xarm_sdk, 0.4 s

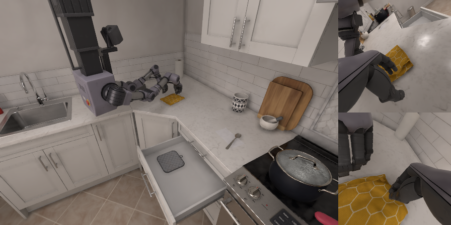R 735 -30 347, 0 1 -100, 86 51 1, 0, tips 14 40 125, 21 51 126, 5 51 125, -11 52 122, -29 52 109. L 642 97 354, 2 -2 -100, 3 100 -2, 52, tips 15 -15 125, 24 -81 126, 5 -82 125, -14 -80 122, -35 -80 109. Base. Camera -299 -1103 1052, 55 64 -53, 75 -67 -3
right.set_servo_cartesian([734.5, -29.8, 346.8, 179.5, -0.4, 120.9])
right.set_gripper_position(0)
right.move_thumb(14.3, 40.1, 125.3)
right.move_index(20.7, 50.7, 125.8)
right.move_middle(5.0, 50.7, 125.4)
right.move_ring(-11.2, 51.6, 121.8)
right.move_little(-29.1, 52.0, 109.1)
left.set_servo_cartesian([642.2, 96.9, 353.8, -178.9, 1.3, 178.3])
left.set_gripper_position(462)
left.move_thumb(15.1, -14.5, 124.5)
left.move_index(23.6, -81.4, 125.5)
left.move_middle(5.0, -82.1, 125.3)
left.move_ring(-13.7, -79.7, 121.7)
left.move_little(-34.9, -79.7, 109.4)
base.move(0.0, 0.0, 0.0)

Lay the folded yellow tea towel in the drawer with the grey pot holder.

right.set_servo_cartesian([742.8, -21.2, 363.9, 177.0, -2.8, 119.9])
right.set_gripper_position(7)
right.move_thumb(15.0, 39.2, 124.3)
right.move_index(21.0, 55.4, 125.2)
right.move_middle(5.0, 54.3, 125.3)
right.move_ring(-11.3, 55.8, 121.7)
right.move_little(-29.8, 56.6, 109.1)
left.set_servo_cartesian([595.8, 36.0, 365.4, -171.1, 5.9, 181.3])
left.set_gripper_position(384)
left.move_thumb(15.1, -21.1, 124.0)
left.move_index(23.6, -76.7, 125.5)
left.move_middle(5.0, -77.0, 125.3)
left.move_ring(-13.7, -75.0, 121.7)
left.move_little(-33.9, -76.1, 109.4)
